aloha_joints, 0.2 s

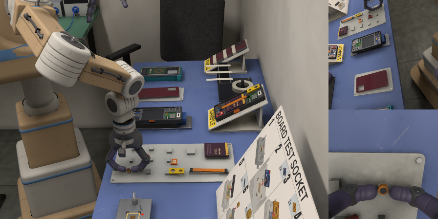R joints 72 88 -110 118 -56 -16 -40, 186 -473 7, -2 2 -100, -90 42 3, 13, tips 0 -15 130, 0 14 131. L joints 73 39 -46 125 -76 18 144, 297 65 302, -10 -74 -67, -83 43 -35, 126, tips 0 75 146, 0 -74 147. Torso joints 584. Base. Camera -22 -1456 800, 27 81 -51, 93 -35 -6
[1.267, 0.683, -0.809, 2.189, -1.333, 0.311, 2.513, 1.00, 0.000, 0.075, 0.146, 0.000, -0.074, 0.147, 1.260, 1.533, -1.921, 2.065, -0.982, -0.287, -0.690, 0.10, 0.000, -0.015, 0.130, 0.000, 0.014, 0.131, 0.584, 0.000, 0.000, 0.000]

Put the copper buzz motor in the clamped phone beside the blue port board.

[1.267, 0.683, -0.809, 2.189, -1.333, 0.311, 2.513, 1.00, 0.000, 0.075, 0.146, 0.000, -0.074, 0.147, 1.260, 1.533, -1.921, 2.065, -0.983, -0.287, -0.690, 0.03, 0.000, -0.010, 0.130, 0.000, 0.009, 0.131, 0.584, 0.000, 0.000, 0.000]
